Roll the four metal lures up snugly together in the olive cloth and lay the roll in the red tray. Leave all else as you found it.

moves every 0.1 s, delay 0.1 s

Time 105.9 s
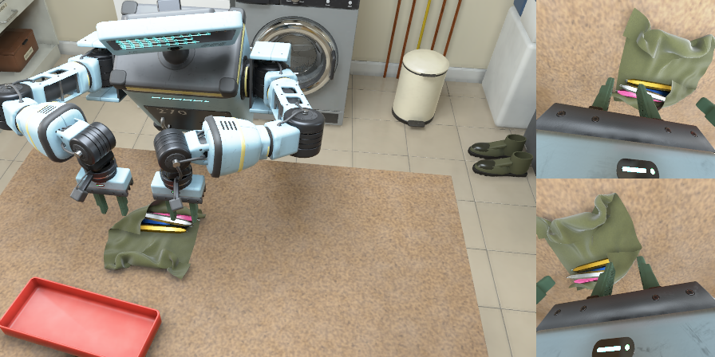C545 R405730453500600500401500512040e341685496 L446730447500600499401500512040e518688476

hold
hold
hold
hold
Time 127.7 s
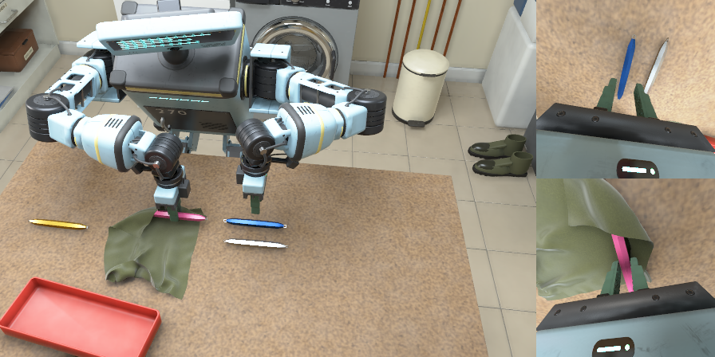C545 R440747462500600500512500599019e368688489 L489735458500600500488500401032e556689496

R504472500
R500473501
R500480501e501489503
R500489500e501492502
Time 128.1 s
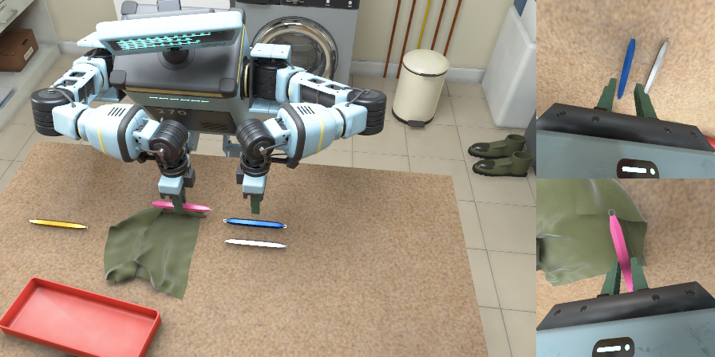C545 R442736463500600500512500599019e370683490 L489735458500600500488500401032e556689496

R500496500e501496501
hold
hold
R490500502 L493500493500507500508
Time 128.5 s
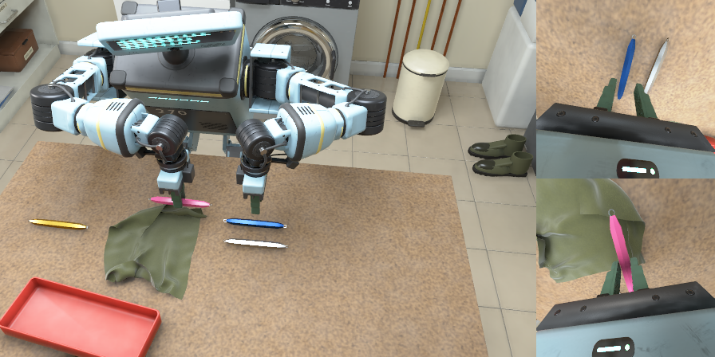C545 R442735462500600500512500599019e370682490 L489735458500600500488500401032e556689496

R478501504 L484501484500515500500
R463502505 L474502473500524500500
R453503506e455502508 L467502466500531501500
R448504508e450501513 L463503462500535501500e459499472
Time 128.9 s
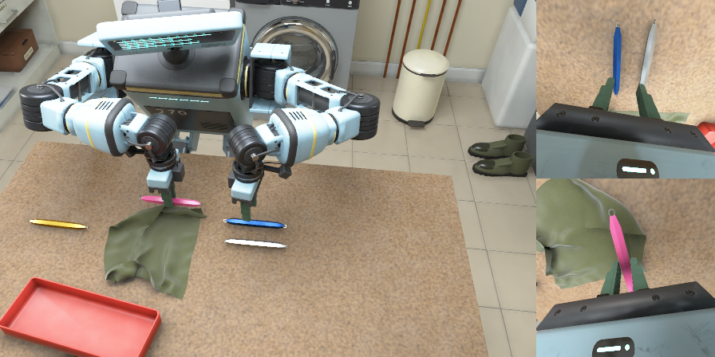C545 R431735464500600500512500599019e355683492 L481736450500600500462500407040e546690487

R447504509e451502516 L462503461499536500500e456499474
R447503508e452504519 L462503461499536500500e453501476
R447504508e454505521 L462503461499536501500e450503481
R446504508e454507525 L462503460499536501500
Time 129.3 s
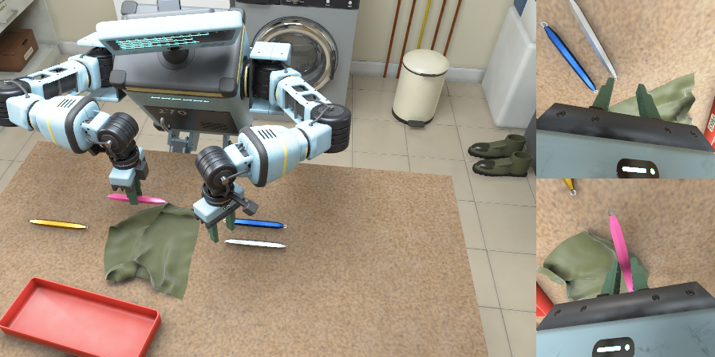C545 R408737467500600500512500599019e334685500 L465737434500600501420501440040e525690477

R448503508e458505527 L463503461499536501500
R452503508 L466503465499533500500
R457502507 L470501468499529500500
R457503507 L475502473499524500500
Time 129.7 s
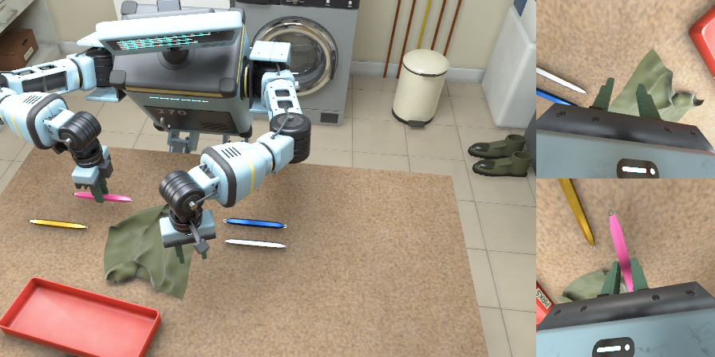C545 R386739471500600500512500599019e318688512 L449738418500600501401500486040e500692473

R453503507 L479502478499520501500
R454506507e473507531 L485501485499514501500
R465512505 L494500493499506500500
R479517503
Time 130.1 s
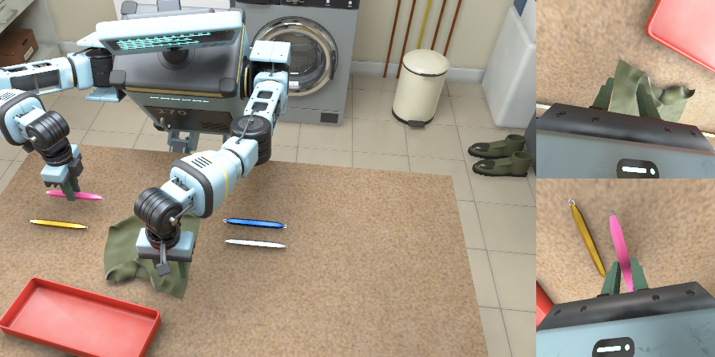C545 R367742473500600500512500599019e306692524 L441739410500600501401499512040e484693474

R491522502
R498520500500499500500 L500500499
R500515500
R500509500
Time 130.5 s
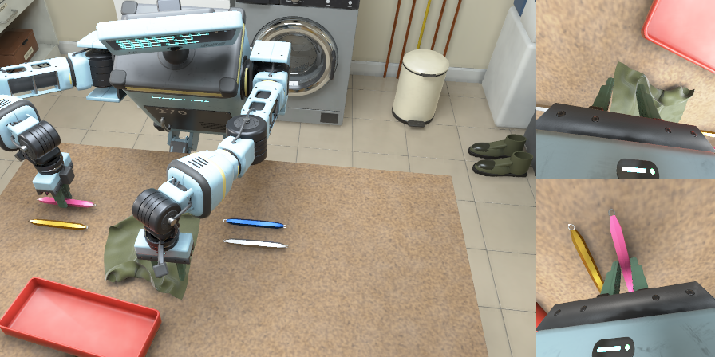C545 R363750474500600500511500599019e305696525 L441739410500600500401500512040e484693474

hold
R500501500500500500513
hold
hold
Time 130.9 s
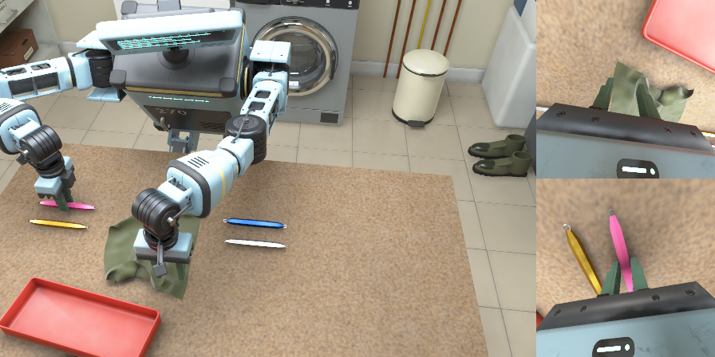C545 R363752474500600500511500599028e305696525 L441739410500600500401500512040e484693474

hold
hold
hold
R500489500
R501477499500500500508
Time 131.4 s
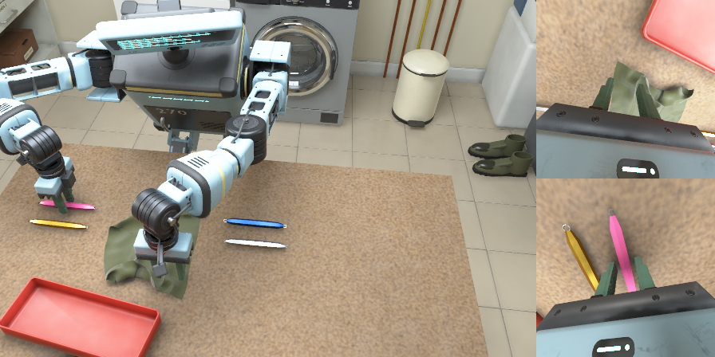C545 R363751474500600500511500599032e305696525 L441739410500600500401500512040e484693474

R503470496500497500500e505484497
R507470491500493500500
R515479477500482500500
R525489463500471500500
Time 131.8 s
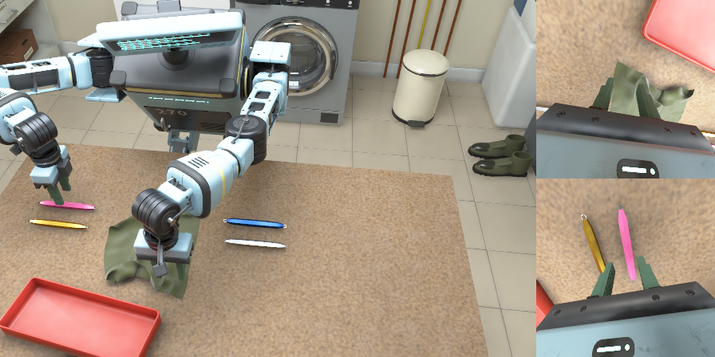C545 R366739469500600500498500600040e309690521 L441738410500600500401500512040e484694474

R530497456500465500500
R532499453500463500500e539499462
R532500452500462500500e544499463
R532499452499462500500e547499466
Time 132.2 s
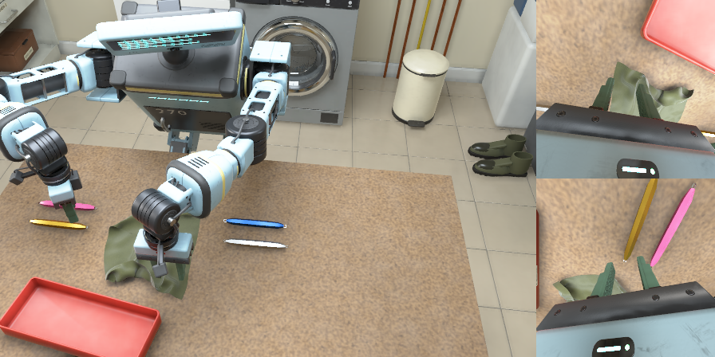C545 R380737449500600501447499585040e326690504 L441738410500600500401500512040e484693474

R532500452499462500500
R532499453499462500500
R530500456499465500500
R526499459498469500500
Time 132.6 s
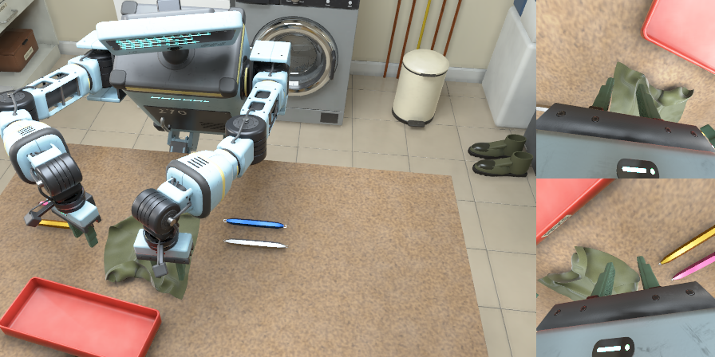C545 R394737430500600501410499544040e349691492 L441739410500600500401500512040e484693474

R522500466499473500500
R518500473499478500500
R512500482499486500500
R504500491
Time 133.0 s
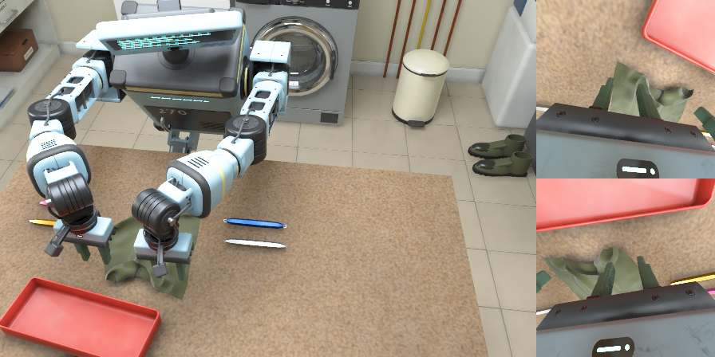C545 R402737418500600501401500513040e370692488 L442739410500600500401500512040e484693474

R500500497499499500500
R499500499499500500500
hold
R501503499499500500490 L500503499
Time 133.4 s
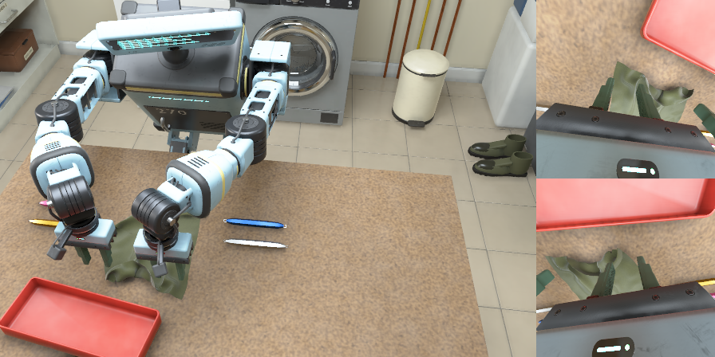C545 R402737418500600500401500512040e371693488 L441739410500600500401500512040e484693474

R503509497 L498507498
R504515496 L496511498
R504517495 L495512498
R503516496 L495512497
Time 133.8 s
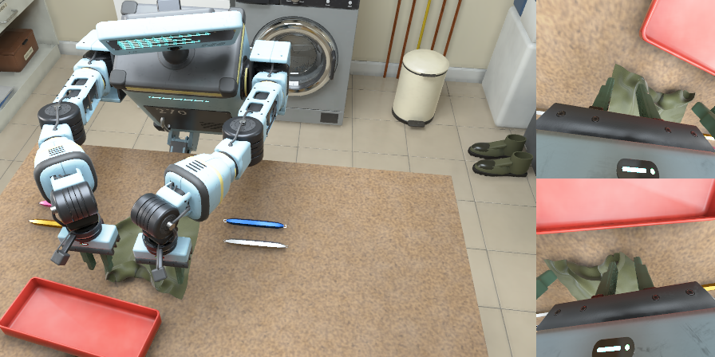C545 R403742416500600500401500512030e373696487 L440743409500600500401500512040e481696474

R502516498 L496512497
R500515500 L497509498
R500514500
R500510500
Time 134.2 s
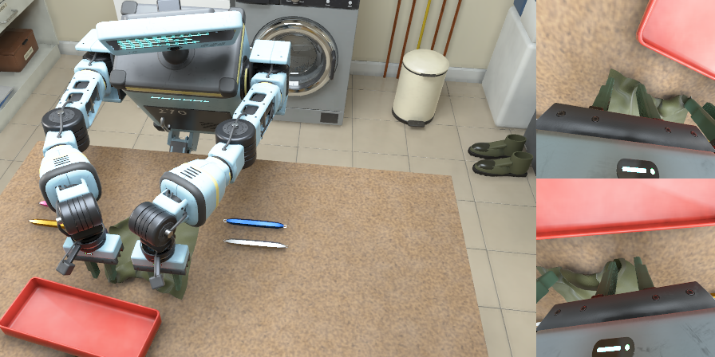C545 R404749416500600500401500512030e373699487 L439746408500600500401500512040e478698475

R500505500
hold
R500500500500500501470
hold
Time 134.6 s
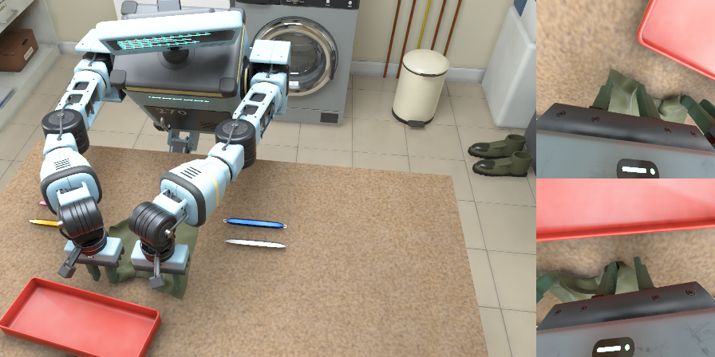C545 R404750416500600500401500512022e373700487 L439746408500600500401500512040e478698475

R500499500500500500500
hold
R500500500
hold
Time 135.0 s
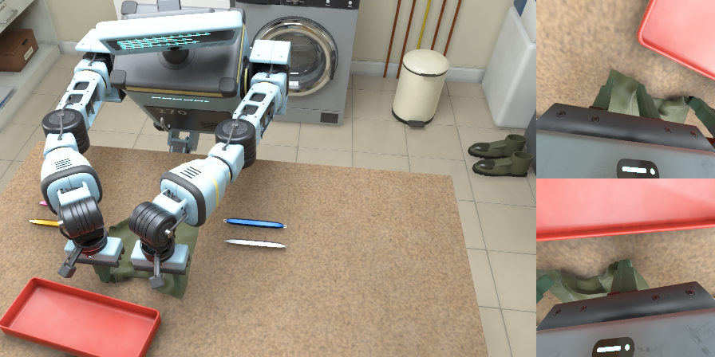C545 R404750416500600500401500512000e373700487 L439746408500600500401500512040e478698475

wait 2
R499499500
R495496501
R491493502e488492501
R489492503
R488491504
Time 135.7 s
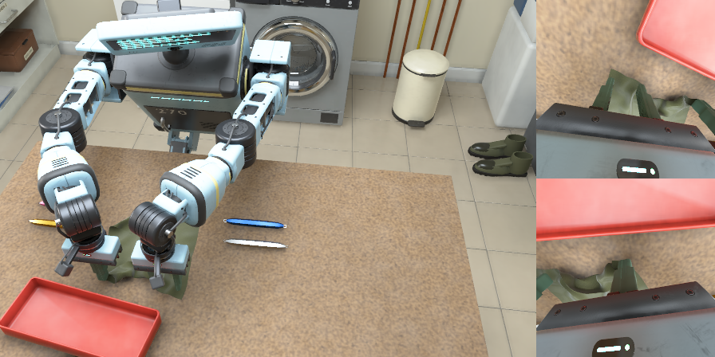C545 R401748416500600499401500512000e369697487 L439746408500600500401500512040e478698475

R489491503
R490493503
R495496502
R498498500
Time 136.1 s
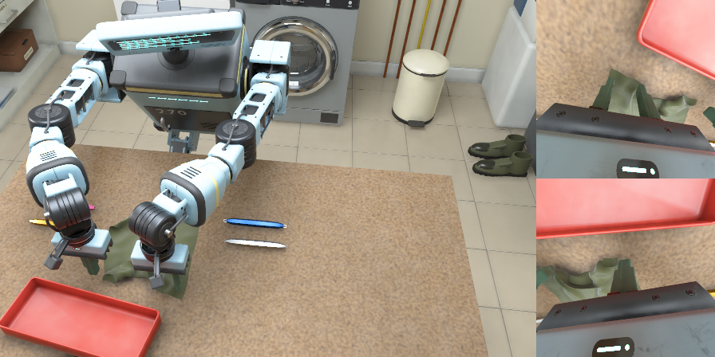C545 R397745418500600499401500512000e364696488 L439746408500600500401500512040e478698475

hold
hold
R502500500500500500540
R509499500500500500540 L500501500
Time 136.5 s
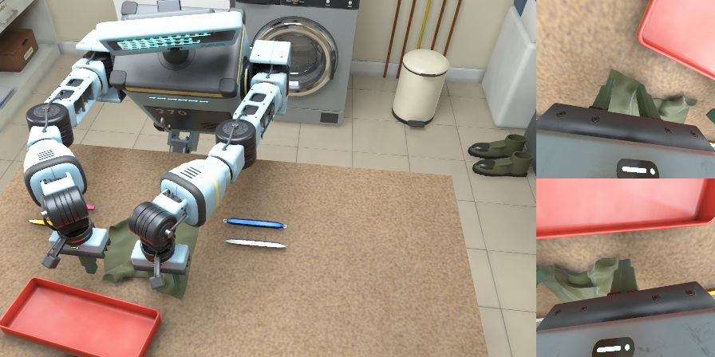C545 R397744418500600500401500512000e365696488 L439746408500600500401500512040e478698475

R516498500500500500539 L500502500
R519498500 L501502501
R517500500 L502502502
R510509500 L502505502
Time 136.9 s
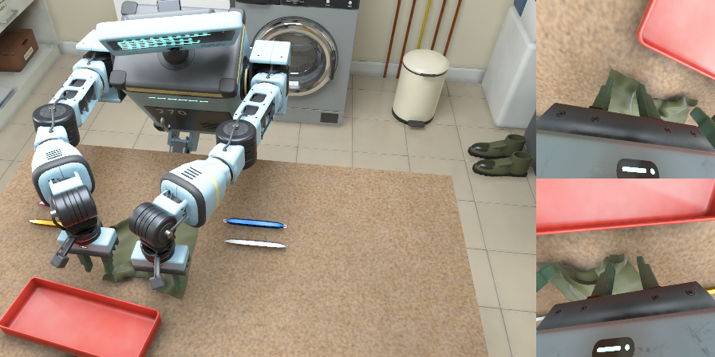C545 R403744418500600500401500512042e371696487 L439747409500600500401500512040e480698474

R503519500 L500510501
R499524500 L499515500
R499522500 L500518500
R500515500 L501515500
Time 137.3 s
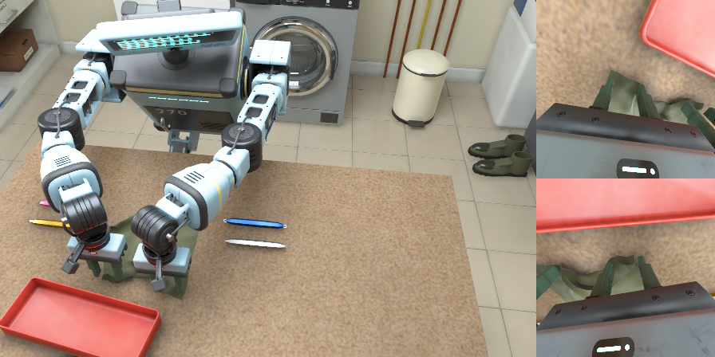C545 R404751418500600500401500512042e370700487 L439752409500600500401500512040e482701474

R501508500 L500509500
R500507500 L500508500
hold
R500506500 L500507500
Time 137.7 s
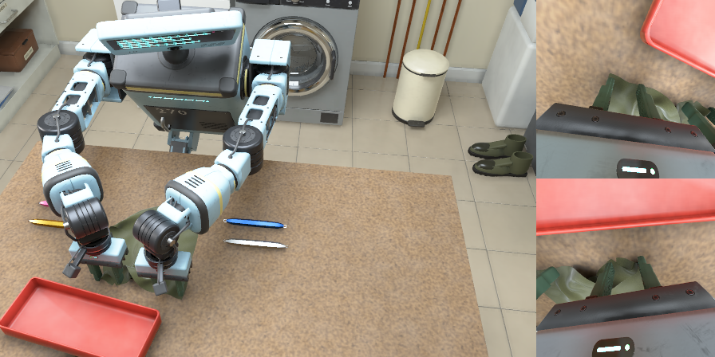C545 R405753418500600499401500512042e369701487 L439754409500600499401500512040e482702474

hold
L500506500
R500506500501500501490 L500506500501500500492
R500506500501500501490 L499506500
R499506500501500501490 L498506500501500500490
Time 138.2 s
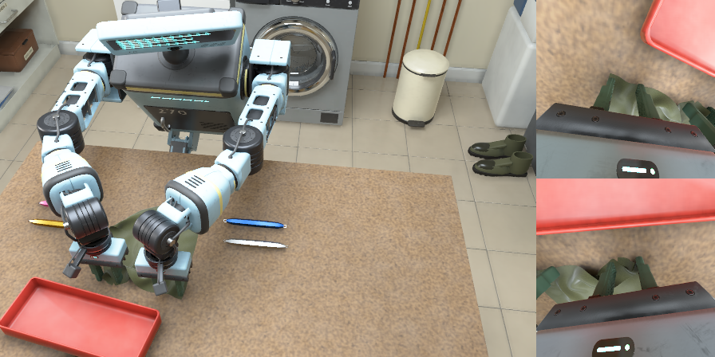C545 R405753418501600499401501512032e370701487 L440754409500600500401500511032e482702474

L496506500501501500491
R498506500501500501490 L496506500501501500490
R498507500 L496506500
R498507500501500501491 L496506500500500500491
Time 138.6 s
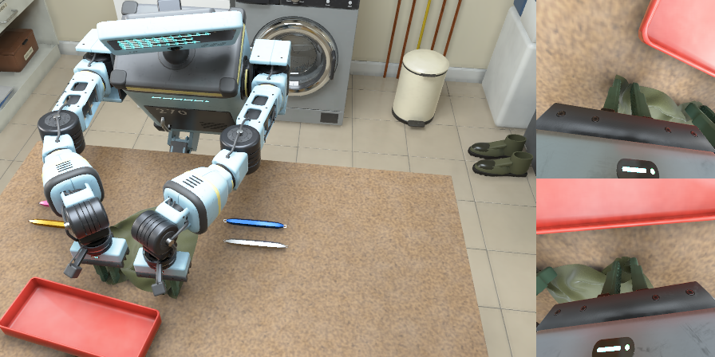C545 R405753418501600499401501512017e370701487 L439754409500600500401500512019e480702474

L495507500
R498506500 L496507500501500500495
L496506500501500500495
L496506500
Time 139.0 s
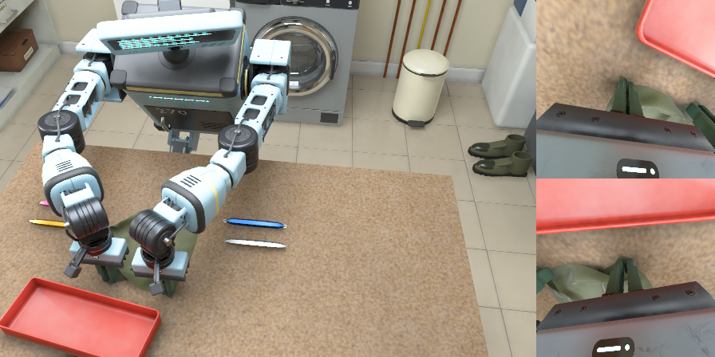C545 R405753418500600499401501512008e370701487 L438754409500600500401500512002e478702475

R499507500
hold
hold
R498500499 L498500503
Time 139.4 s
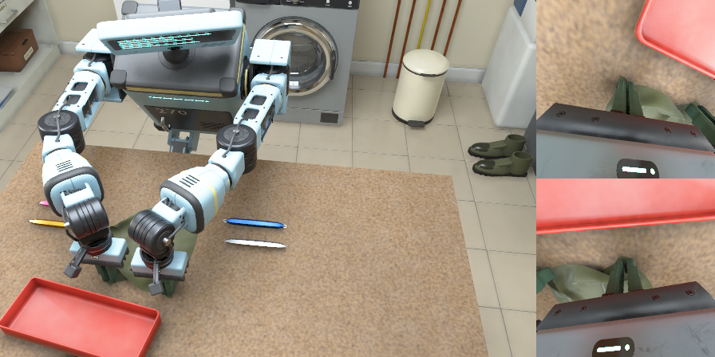C545 R405753418500600499401500512008e370701487 L438754409501600500401501512002e478702475

R497492498 L500494507
R498485500501500500495 L503487508
R500478504 L504481510
R500472512 L504474515
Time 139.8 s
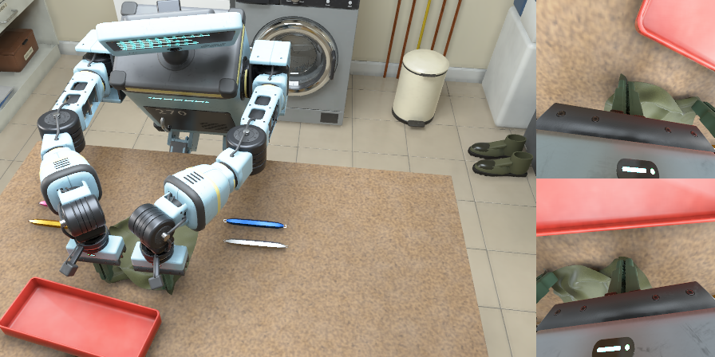C545 R404748418500600500401500512002e370698487 L438749413500600500401500512002e486699473

R499466519 L504467520
R499462524e474477506 L505462523
R500461525 L506461524
R501461525 L506460524
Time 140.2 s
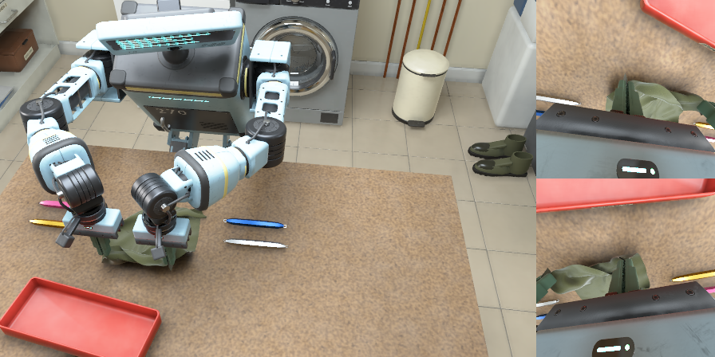C545 R404732427500600499401500512002e360689490 L440733422500600500401500512002e497692473

R501462526 L505461525e517478505
R502460528502500500500e488478509 L505459527501500500500
R503457530 L505458530502500500500e512473507
R504454532502500500500e493471512 L504454532503500500500e510470510
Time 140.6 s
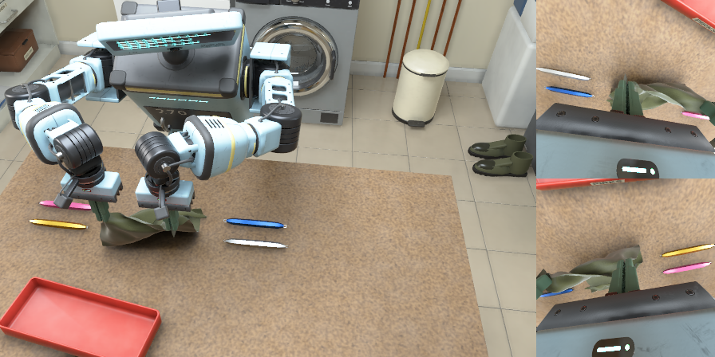C545 R405714439500600501401500512002e354680493 L442716433500600501401500512002e505681476

R504455534503500499500e495469513 L504454534503500500500e509471511
R504454534504500499500e497471514 L504453535503500500500e506474510
R504453534504500499500e500475512 L504453535504500499500e503477511
R505453534503500500500e502477512 L504453535e501476512
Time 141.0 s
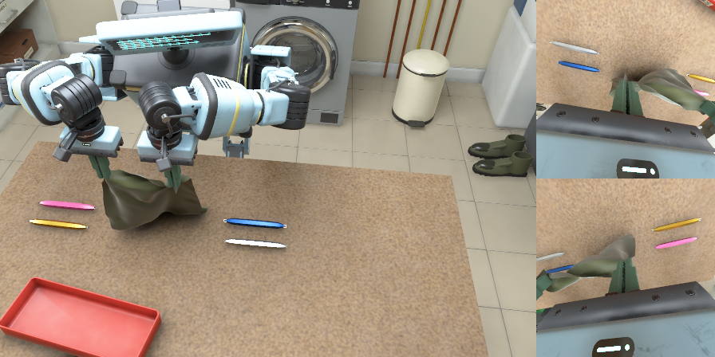C545 R406694454501600505401500512002e352668499 L444696448501600505401500512002e508670480

R504454535503500500500e503472516 L504453535503500500500e502470516
R505456537505500500500e504465522 L504455537505501500500e502462523
R505461539507500499500e504462527 L505460539507501499500e502460528
R505475539509500498500e501471524 L504473540510500499500e504469525
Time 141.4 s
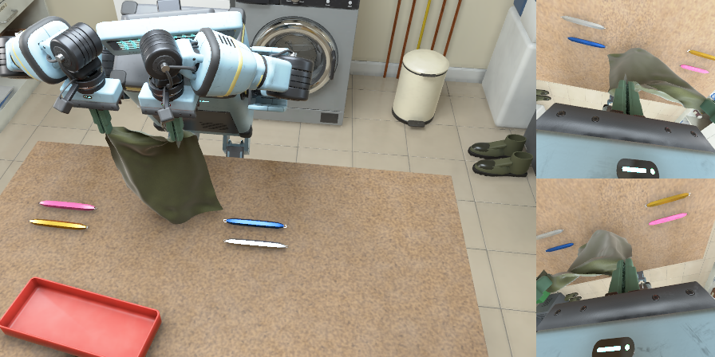C545 R408676470501599512401500512002e353654508 L446677464501599511401500512002e509655490

R504488538512500498500e497482517 L504487539512500499500e506481517
R504498537515500498500e494492510 L504498537514500498500e508491510
R505502536515500498500e492499504 L505503536515500498500e509498503
R504504532514500498500 L504504533514500498500e509503499
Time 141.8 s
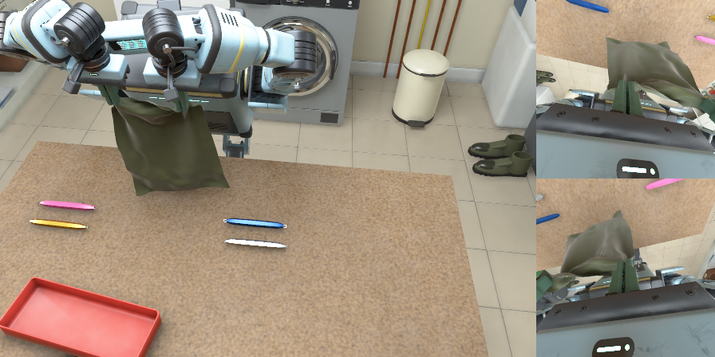C545 R410673486504595530401500512002e351649513 L448674481504595530401500512002e512649495

R503504524511500499500 L503504526512500499500e507506496
R501503512 L501503515508500499500e504506496
hold
L500500500
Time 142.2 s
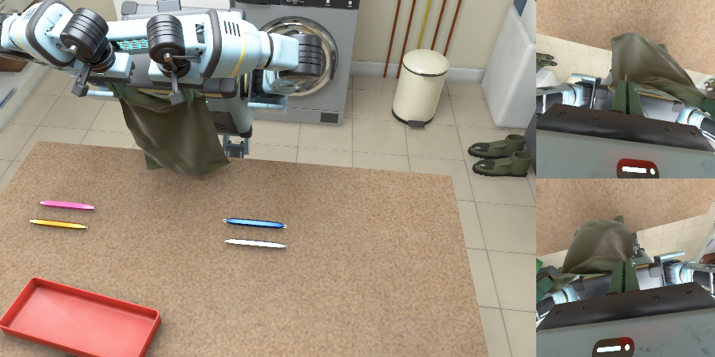C545 R411674493505592539401500512002e349650513 L449675488505591541401500512002e514651494

hold
hold
hold
L500500500
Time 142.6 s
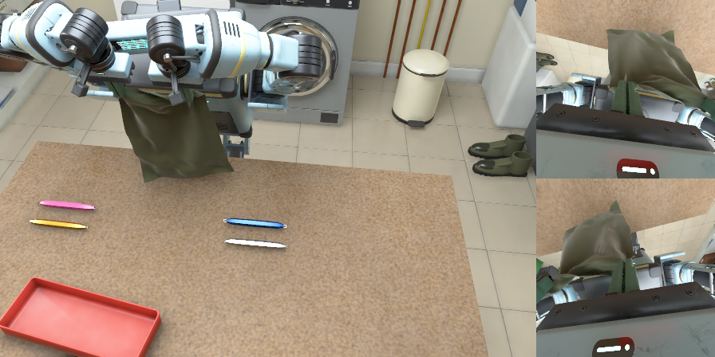C545 R411674493505592539401500512002e349650513 L449675488505591541401500512002e514651494

R500500499
hold
hold
hold
